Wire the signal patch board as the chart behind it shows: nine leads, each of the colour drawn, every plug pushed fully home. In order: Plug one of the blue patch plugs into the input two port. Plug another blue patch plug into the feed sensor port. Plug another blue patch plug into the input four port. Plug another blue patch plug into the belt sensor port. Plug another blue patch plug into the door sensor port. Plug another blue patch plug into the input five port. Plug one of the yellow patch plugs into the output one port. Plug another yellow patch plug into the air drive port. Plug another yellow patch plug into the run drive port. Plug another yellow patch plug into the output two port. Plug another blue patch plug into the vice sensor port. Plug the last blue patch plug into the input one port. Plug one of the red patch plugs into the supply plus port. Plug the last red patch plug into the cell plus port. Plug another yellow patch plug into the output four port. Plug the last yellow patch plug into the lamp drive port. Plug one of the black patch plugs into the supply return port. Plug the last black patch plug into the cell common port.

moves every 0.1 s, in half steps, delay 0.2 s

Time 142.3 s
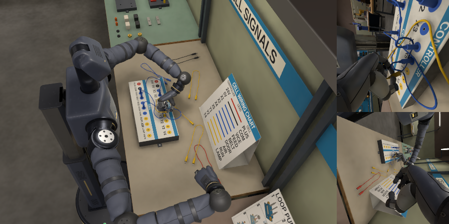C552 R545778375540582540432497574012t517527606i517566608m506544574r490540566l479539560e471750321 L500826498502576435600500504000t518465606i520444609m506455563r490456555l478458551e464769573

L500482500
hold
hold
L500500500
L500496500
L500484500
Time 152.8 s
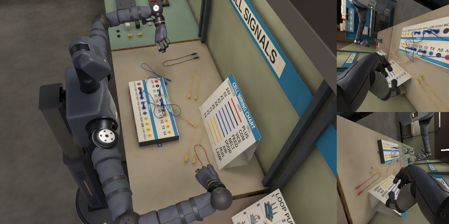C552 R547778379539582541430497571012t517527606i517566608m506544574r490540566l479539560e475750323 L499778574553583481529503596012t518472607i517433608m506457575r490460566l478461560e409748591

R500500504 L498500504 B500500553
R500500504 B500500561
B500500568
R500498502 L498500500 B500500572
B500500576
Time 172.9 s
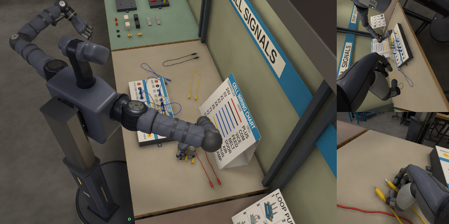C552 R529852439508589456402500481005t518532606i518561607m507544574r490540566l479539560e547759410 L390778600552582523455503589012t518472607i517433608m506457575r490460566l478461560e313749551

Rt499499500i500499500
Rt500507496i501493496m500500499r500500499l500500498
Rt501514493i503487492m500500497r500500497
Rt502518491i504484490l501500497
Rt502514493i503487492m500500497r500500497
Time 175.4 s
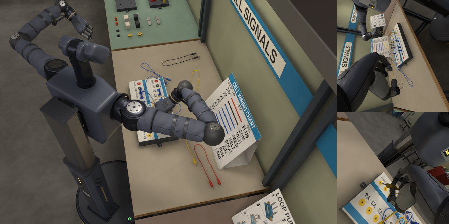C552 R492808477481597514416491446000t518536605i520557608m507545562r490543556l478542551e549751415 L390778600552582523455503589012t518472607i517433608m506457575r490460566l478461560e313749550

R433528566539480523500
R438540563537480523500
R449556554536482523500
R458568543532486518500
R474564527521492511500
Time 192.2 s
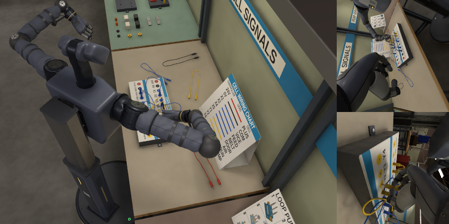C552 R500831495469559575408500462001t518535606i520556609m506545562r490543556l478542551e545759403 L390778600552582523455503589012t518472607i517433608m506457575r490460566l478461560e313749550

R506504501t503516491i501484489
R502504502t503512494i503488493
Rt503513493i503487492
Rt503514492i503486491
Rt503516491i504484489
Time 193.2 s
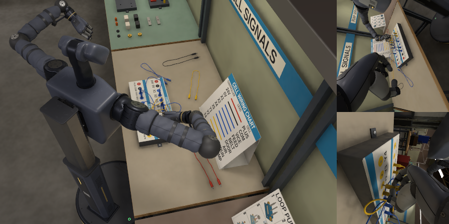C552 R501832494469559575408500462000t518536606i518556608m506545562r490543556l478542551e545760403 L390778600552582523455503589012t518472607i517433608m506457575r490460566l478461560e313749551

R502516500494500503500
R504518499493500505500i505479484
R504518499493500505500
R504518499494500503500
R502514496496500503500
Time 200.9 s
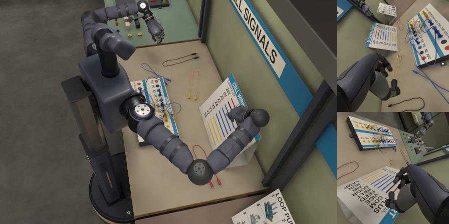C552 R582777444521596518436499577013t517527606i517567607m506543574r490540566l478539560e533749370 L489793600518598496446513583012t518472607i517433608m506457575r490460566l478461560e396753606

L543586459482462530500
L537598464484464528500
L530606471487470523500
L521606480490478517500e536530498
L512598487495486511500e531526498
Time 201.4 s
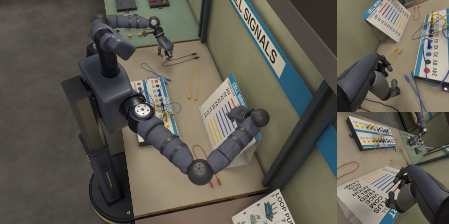C552 R582777444521596518436499577013t517527606i517567607m506543574r490540566l478539560e533749370 L500816589492598482418504557012t518472607i517433608m506457575r490460566l478461560e409761607

L507580495
L502560498500498500500
L500532500
hold
hold
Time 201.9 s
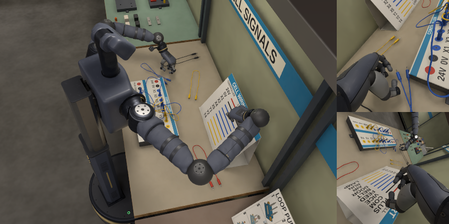C552 R582777444521596518436499577013t517527606i517567607m506543574r490540566l478539560e533749370 L502838586487596477413500550012t518472607i517433608m506457575r490460566l478461560e414767606

hold
hold
L499510488t500496500i501505500
L501522474
L500532470t500496500
L501538476t500499499i500502499m500500499
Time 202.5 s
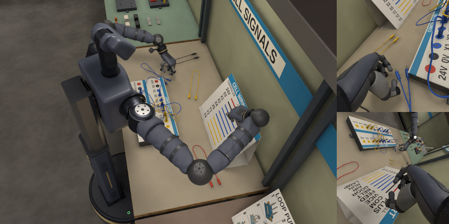C552 R582777444521596518436499577013t517527606i517567607m506543574r490540566l478539560e533749370 L502840584487597477413500550009t518471607i518435608m506457575r490460566l478461560e415768606

L500538484t501495497i501507497m500500497r500500498l501499498
L499534492t500502499i500502499m500499500r499500500l501500500
L500526498t500497498i500505498m500500499r500500499l500500499
L502520502t499501502i499497502m500500502r500500501l500500501
L505510509
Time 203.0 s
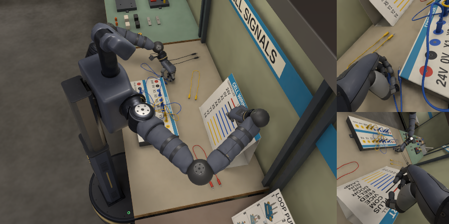C552 R582777444521596518436499577013t517527606i517567607m506543574r490540566l478539560e533749370 L502850580487597477413500550003t518467605i518441606m506457573r490460565l479461559e417773605

L510502517
L511500522i500499500
L513500524t500501500
L513500524
L511498522
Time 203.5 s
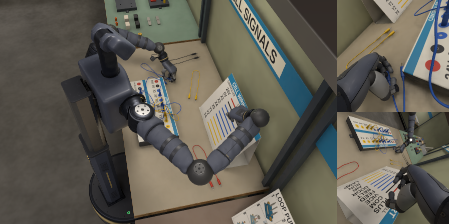C552 R582777444521596518436499577013t517527606i517567607m506543574r490540566l478539560e533749370 L504852583487597477413500550004t517467606i518439608m506457574r490460566l479461560e419774604

L507490511t500501500
L502482502
L498478498
L497476496
L497470496
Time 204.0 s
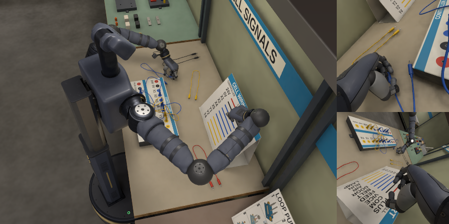C552 R582777444521596518436499577013t517527606i517567607m506543574r490540566l478539560e533749370 L506849587487597477413500550005t517468606i518439608m506457574r490460566l479461560e420773605

L497464496
L497460496
L497462496
L499476496
hold
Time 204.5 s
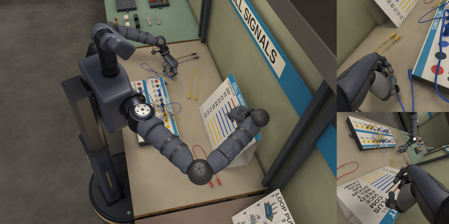C552 R582777444521596518436499577013t517527606i517567607m506543574r490540566l478539560e533749370 L506840586487597478413500550005t517468606i518439608m506457574r490460566l479461560e417768606

hold
hold
L505472511t500505501i499495500
L512440516500498498500
L523416507497496492500t500503500
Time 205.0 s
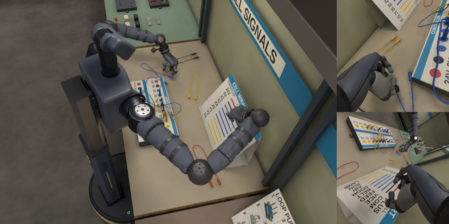C552 R582777445521596518436499577013t517527606i517567607m506543574r490540566l478539560e533749370 L506836586487597477413500550007t517469606i518437608m506457574r490460566l479461560e417767606

L532406488490492485500
L542406467481484475500
L550410452476478467500
L552416452474470463500
L549422462472464464500
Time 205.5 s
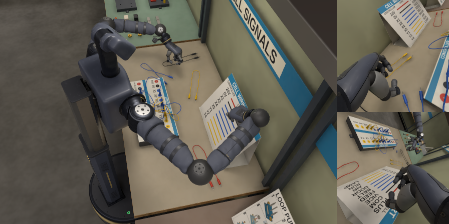C552 R582777444521596518436499577013t517527606i517567607m506543574r490540566l478539560e533749370 L516811580508594466410522538012t517472606i517434608m506457574r490460566l479461560e414763607

L543432477472460468500
L536444488475460473500
L524462499482468482500
L514478504487476490500
L509486507491480493500e498470504
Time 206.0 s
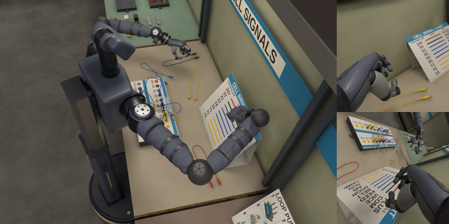C552 R582777444521596518436499577013t517527606i517567607m506543574r490540566l478539560e533749370 L529794574545578456413550499012t517472606i517434608m506457574r490460566l479461560e408762607

L507488505491482493500e501452506
L507488505491482495500
L505490509490480497500
L500494514490478497500
L498498518490474499500e506454499
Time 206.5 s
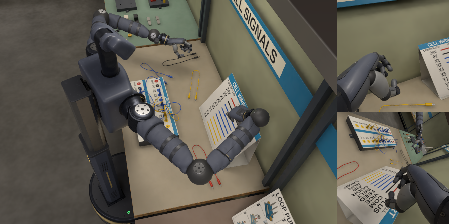C552 R582777444521596518436499577013t517527606i517567607m506543574r490540566l478539560e533749370 L531790576557571458418553479012t517472606i517434608m506457574r490460566l479461560e410748608

L498500520490474501500
L493508525487468504500e502482498
L484520532483458508500e494494499
L469538537480452516500e490504499
L458554533481452522500e486512500
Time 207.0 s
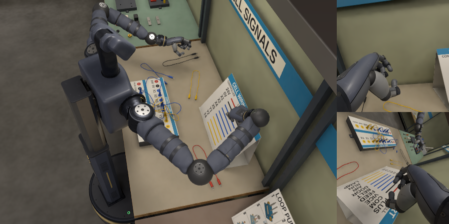C552 R582777444521596518436499577013t517527606i517567607m506543574r490540566l478539560e533749370 L530791583567567468428547449012t517472606i517434608m506457574r490460566l479461560e410740608

L446572528482454528500e486526500
L437586518482458532500e484540500
L432596510482464534500e490538501
L433600502484470534500e496530500
L438600494486478533500
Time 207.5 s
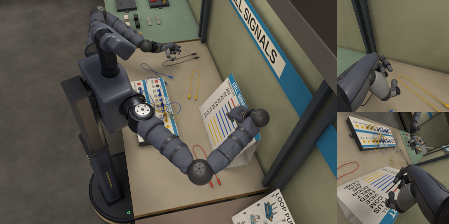C552 R581777444521596518436499577013t517527606i517567607m506543574r490540566l478539560e533749370 L514812590557580482448519417012t517472606i517434608m506457574r490460566l479461560e406748608

L447596491488484529500
L463584493494490519500
L478570495497494512500e514532500
L490546499
L498518500
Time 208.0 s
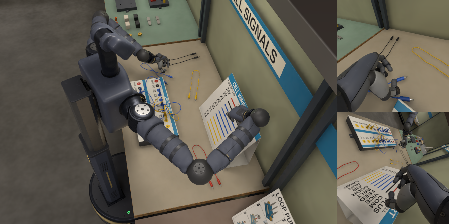C552 R582777444521596518436499577013t517527606i517567607m506543574r490540566l478539560e533749370 L501837589541589481458501409012t517472606i517434608m506457574r490460566l479461560e409756608

hold
hold
L502502500500500502500
L516516502505502509500
L528532503508502517500
L528544501509502521500
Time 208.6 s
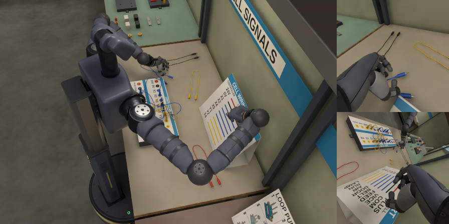C552 R581777444521596518436499577013t517527606i517567607m506543574r490540566l478539560e533749370 L501840589540590482458500409012t517472606i517434608m506457574r490460566l479461560e412757608

L520546500508502519500
L508540499505502511500
L500528500
L498514500
L500504500500500500500
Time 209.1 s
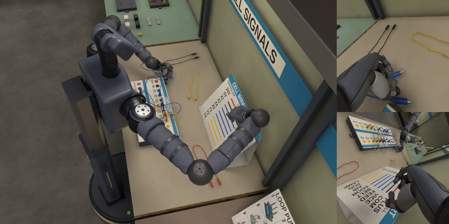C552 R582777444521596518436499577013t517527606i517567607m506543574r490540566l478539560e533749370 L506851589526596487456500410012t517472606i517434608m506457574r490460566l479461560e424761607

L500504500
hold
Lt500496500i501504500
Lt500495500i501505500
hold
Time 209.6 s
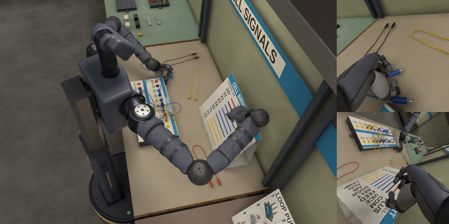C552 R582777444521596518436499577013t517527606i517567607m506543574r490540566l478539560e533749370 L506852589526596487456500410012t518472606i517434608m506457574r490460566l479461560e425762607

Li500505500
Li500505500
Lt499498500i500505500
Lt500497500i501505500
Lt500499500i500500501
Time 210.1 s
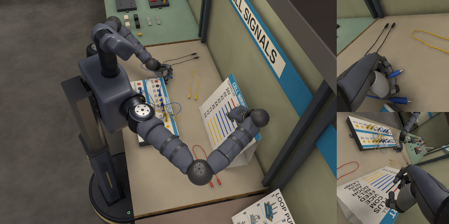C552 R582777444521596518436499577013t517527606i517567607m506543574r490540566l478539560e533749370 L506852589526596487456500410003t518467606i518441608m506457574r490460566l479461560e425762607

Lt501495498i501506497m500500498r500500499l500500499
Lt501488493i502512492m500500497r500500497l500500497
Lt502483490i504516489m500500497l501500497
Li502515490m500500497r500500497
Lt502482491i501516490m500500497r500500497l501499498
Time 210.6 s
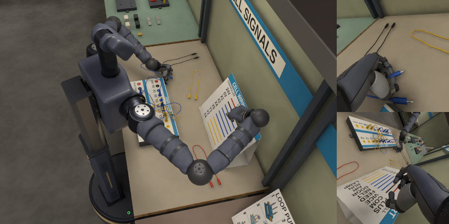C552 R582777444521596518436499577013t517527606i517567607m506543574r490540566l478539560e533749370 L506852589526596487456500410000t518465605i522444607m506457572r490460564l478461558e425762607

Lt502487494i503513494m500500497l500500498
Lt502486493i503513493m500500497r500500497l500500498
L500498502t502484491i503515491m500500497l500500498
L500472502m500500497r500499497l500499498e496478503
L500438500t502486492i503514491m500500497l500499498
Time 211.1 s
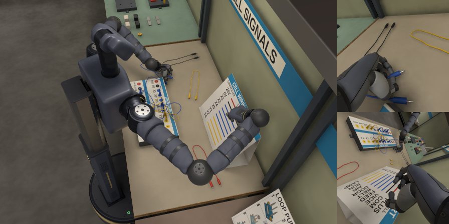C552 R582777444521596518436499577013t517527606i517567607m506543574r490540566l478539560e533749370 L506852589526596487456500410000t518464605i519444607m506457567r490460560l479460554e425762607

L507410493500504498500t502490495i502510494m500500497r500499498l500499498
L512400481500512498500t501494497i501506497m500499498r500499498l500499498e475454505
L527406463499528494500t501492496i500508495e486456502
L541420447497542490500t501493497i499507496m500498499r499499499l500499499e492464503
L544432439497546488500i501506497r499498499e498474500
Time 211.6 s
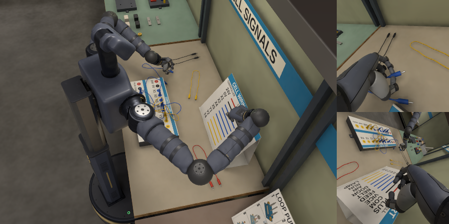C552 R581777444521596518436499577013t517527606i517567607m506543574r490540566l478539560e533749370 L508832587527595485450501413000t518465606i520444608m506456563r490459556l478459551e419750609

L538440434500548486500t502492496i502508496e504478499
L532446433502548484500i501507496e506478499
L528448435502546484500i501507496e506482499
L522452436502546484500t501491496i501509495e508484497
L518456436504546484500t501489495i502510494
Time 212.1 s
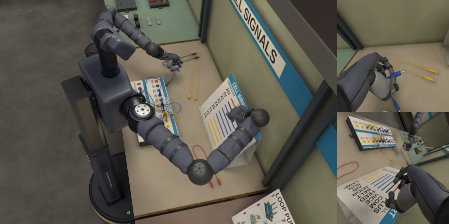C552 R582777444521596518436499577013t517527606i517567607m506543574r490540566l478539560e533749370 L519814569529592473418509443001t518465606i519444608m506454562r490457555l478458550e421744608

L514458435504546482500t501488494i502511493
L510460437504546482500t502486493i503513492
L506462438506544483500t502485492i501514491
L501464440506544481500i500514491
L495466441507544479500t503487493i502512493
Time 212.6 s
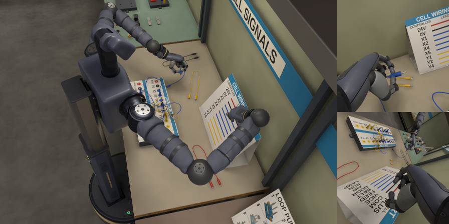C552 R582777444521596518436499577013t517527606i517567607m506543574r490540566l478539560e533749370 L523802551529589464405525483000t517465606i520445607m506454562r490457555l478458550e423739608

L493468443509544479500t503489494i502510494
L489470444509544479500t502490495i502509495
L486472448509542479500t501494497i499506496
L482474449509542479500i496507496
L478476451509542479500t502493497i499506497
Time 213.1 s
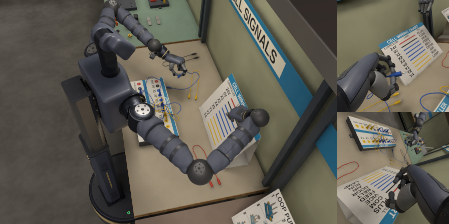C552 R582777444521596518436499577013t517527606i517567607m506543574r490540566l478539560e533749370 L521793535530586459413543525000t518465606i522444608m506454562r490457555l478458550e427735607

L475478455509542477500i501506497
L473480456509542477500
L471484460509542477500t501492496i501507496
L468486462509542475500t501493497i501506497
L468488466509542475500t502491496i502508496
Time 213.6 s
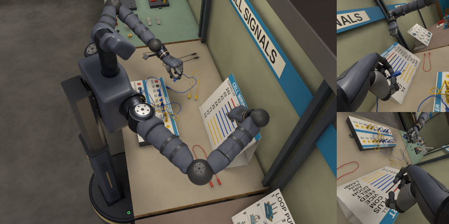C552 R582777444521596518436499577013t517527606i517567607m506543574r490540566l478539560e533749370 L514787522531583454441555559001t518465606i519444608m506454562r490457555l478458550e430731606

L466492468509542475500t501493497i501506497e510504499
L463494471509540475500i501506496
L463498475509540475500
L462500479509540475500
L460502481507540475500
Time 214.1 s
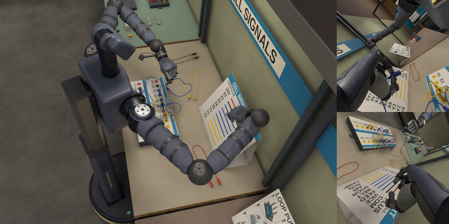C552 R582777444521596518436499577013t517527606i517567607m506543574r490540566l478539560e533749370 L505785513532580449482558580001t519465606i519444608m506454562r490457555l478458550e433731605

L460504485507542475500
L459508489509542475500
L461512493509540475500t501492496i502508496
L460516495507540475500t501493496i501507496
L460518497507542477500t501494497
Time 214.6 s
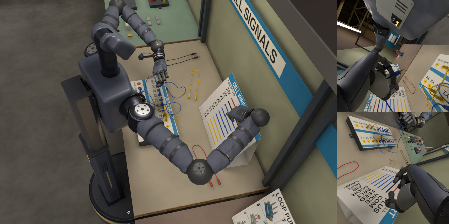C552 R582777444521596518436499577013t517527606i517567607m506543574r490540566l478539560e533749370 L494786508531576443528549582001t519465606i519444608m506454562r490457555l478458550e435732605

L460522501507542477500t501492496i501508495
L463526508507542477500t501493497i502507496
L463530509507542477500t501491496i502509496
L462534513507542477500t501489495i502510495e519498492
L464538516507544479500t501488494i501512493e521498495
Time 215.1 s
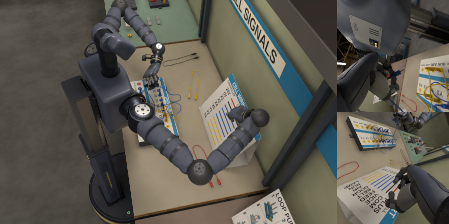C552 R582777444521596518436499577013t517527606i517567607m506543574r490540566l478539560e533749370 L483792509525573437568533566001t519465606i519444608m506454562r490457555l478458550e439734604

L467544520509544479500t501486492i501513491
L469552524509544479500t502485492i501515490
L470562529506544481500
L472572531506544483500
L476582531508540485500i503514491
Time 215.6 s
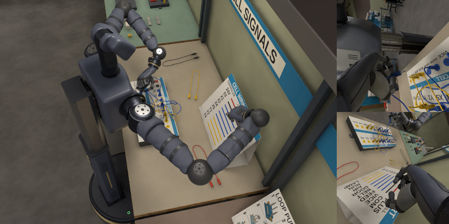C552 R582777444521596518436499577013t517527606i517567607m506543574r490540566l478539560e533749370 L473804514514573433594512533000t518464606i520445608m506454562r490457555l478458550e444736603

L480586530508534487500
L488574519505522493500e519544496
L495554507e510542497
L498532502502502498500
L500516500t501489495i502510494
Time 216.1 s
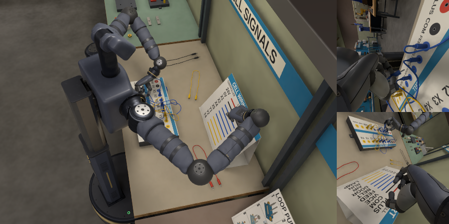C552 R582777444521596518436499577013t517527606i517567607m506543574r490540566l478539560e533749370 L467825521502575434600501504000t519464606i519445608m506454562r490457555l478458550e450747602

L500508500t501494497i501506496
hold
hold
hold
hold
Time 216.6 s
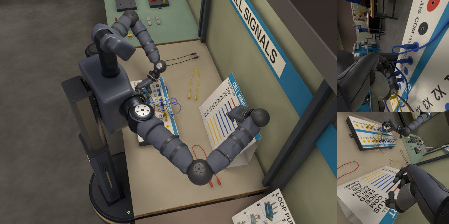C552 R582777444521596518436499577013t517527606i517567607m506543574r490540566l478539560e533750370 L467829521502575434600500504001t519465606i519444608m506454562r490457555l478458550e451748601

L501504492496500500500
L502506486490500499500
L501506490
L501504494
L499504496
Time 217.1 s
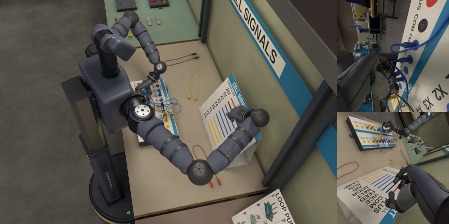C552 R582777444521596518436499577013t517527606i517567607m506543574r490540566l478539560e533750370 L468830519503573431600500504001t519465606i519444608m506454562r490457555l478458550e451750601

L497504496
L495504493
L495504491
L495506491
L497506494
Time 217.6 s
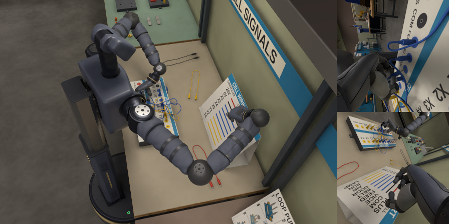C552 R582777444521596518436499577013t517527606i517567607m506543574r490540566l478539560e533750370 L467831518503572431600500504001t519465606i519444608m506454562r490457555l478458550e452751601

L500504500
L503504504498500502500
L503502508490500501500t500493497i501507496
L501498512480500500500t501491496i502509495
L498496514476500499500t500494497i501507496
